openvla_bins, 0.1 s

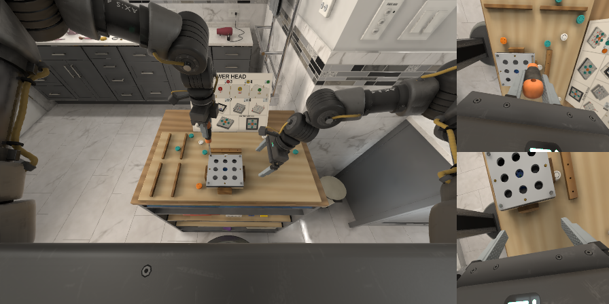R 130 36 610, -42 52 74, 1 -81 58, 110. L -78 -79 553, 0 58 81, 21 -80 57, 33. Base. Head 0 54. Camera 647, 0 -58 -81

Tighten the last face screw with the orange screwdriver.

128 128 128 128 128 128 254 128 128 128 128 128 128 0 128 128 128 128 128
